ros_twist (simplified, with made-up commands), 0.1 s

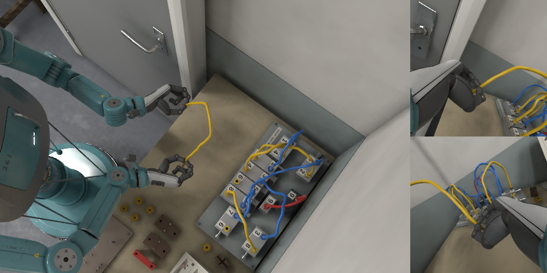R 584 51 125, 56 77 -31, 81 -59 0, 0, tips 18 39 106, 19 55 108, 6 45 63. L 574 207 183, 92 -24 -31, -26 -97 -1, 0, tips 18 -40 106, 19 -55 108, 6 -45 63. Base. Camera 679 -208 1406, -4 26 -97, 100 9 -1

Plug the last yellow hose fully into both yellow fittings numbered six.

right_twist: {linear: {x: 0.000, y: 0.000, z: 0.000}, angular: {x: 0.00, y: 0.00, z: 0.00}}
right_gripper: {position: 0.000}
right_thumb: {thumb_x: 0.000, thumb_y: 0.000, thumb_z: 0.000}
right_index: {index_x: 0.000, index_y: 0.000, index_z: 0.000}
right_middle: {middle_x: 0.000, middle_y: 0.000, middle_z: 0.000}
left_twist: {linear: {x: 0.000, y: 0.000, z: 0.000}, angular: {x: 0.00, y: 0.00, z: 0.00}}
left_gripper: {position: 0.000}
left_thumb: {thumb_x: 0.000, thumb_y: 0.000, thumb_z: 0.000}
left_index: {index_x: 0.000, index_y: 0.000, index_z: 0.000}
left_middle: {middle_x: 0.000, middle_y: 0.000, middle_z: 0.000}
cmd_vel: {linear: {x: 0.000, y: 0.000}, angular: {z: 0.00}}
